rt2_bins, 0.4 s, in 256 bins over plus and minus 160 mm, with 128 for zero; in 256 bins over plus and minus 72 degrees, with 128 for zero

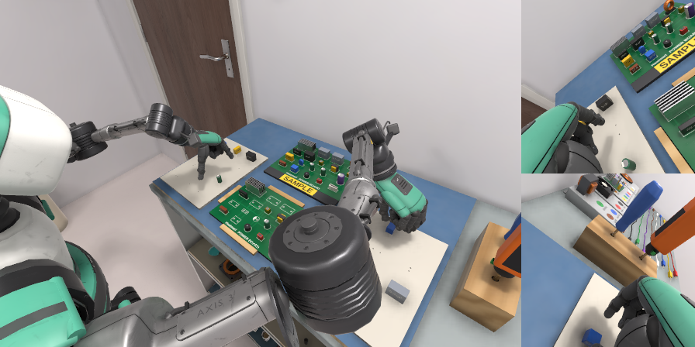R 667 -353 60, 0 0 -100, -1 -100 0, 21, tips 15 21 124, 15 71 125, 7 44 74, -10 40 66, -21 39 59. L 528 120 86, 1 0 -100, -100 -1 -1, 72, tips 15 12 123, 15 -106 124, 7 -44 74, -10 -40 66, -21 -39 60. Base. Camera 216 -425 551, 51 57 -64, 69 -72 -10

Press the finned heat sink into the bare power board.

0 128 128 128 128 128 128 198 128 128 128 128 128 128 128 128 128 128 128 128 128 128 128 128 128 125 128 128 128 137 128 115 129 128 141 129 128 128 128 128 128 128 128 128 128 128 128 128
